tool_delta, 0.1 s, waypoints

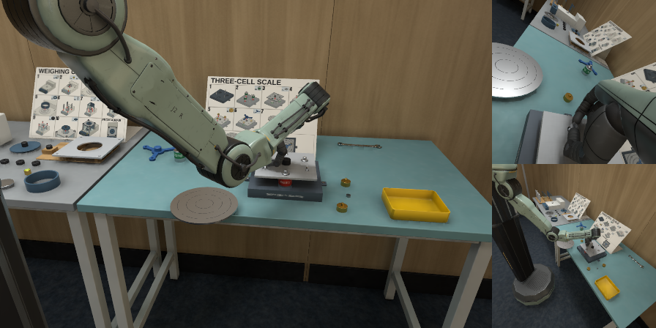R 63 482 985, -2 100 1, -84 -2 54, 1, tips 22 42 128, 24 70 130, 8 53 78, -13 50 69. Base. Camera 1405, 0 44 90, 100 0 0

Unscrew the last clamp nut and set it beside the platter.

R499500494500500500499t501503499i501497499m500500500r500500500 B500500500
